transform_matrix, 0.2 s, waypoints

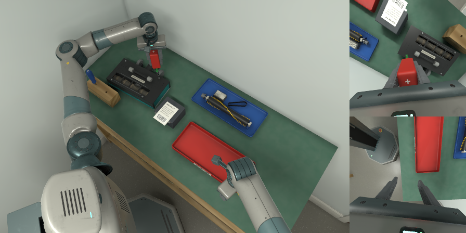R 504 -38 266, 0 0 -100, 94 33 0, 72. L 451 677 207, 0 0 -100, -95 31 0, 42. Base. Camera 303 -175 1297, 10 43 -89, 93 -36 -7
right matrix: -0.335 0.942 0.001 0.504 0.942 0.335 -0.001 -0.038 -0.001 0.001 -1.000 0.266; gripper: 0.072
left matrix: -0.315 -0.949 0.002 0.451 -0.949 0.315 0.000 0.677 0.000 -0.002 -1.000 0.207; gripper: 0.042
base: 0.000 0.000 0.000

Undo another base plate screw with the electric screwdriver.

right matrix: -0.335 0.942 0.001 0.504 0.942 0.335 -0.001 -0.037 -0.001 0.000 -1.000 0.266
left matrix: -0.314 -0.949 -0.004 0.450 -0.949 0.314 -0.001 0.677 0.002 0.003 -1.000 0.203; gripper: 0.032
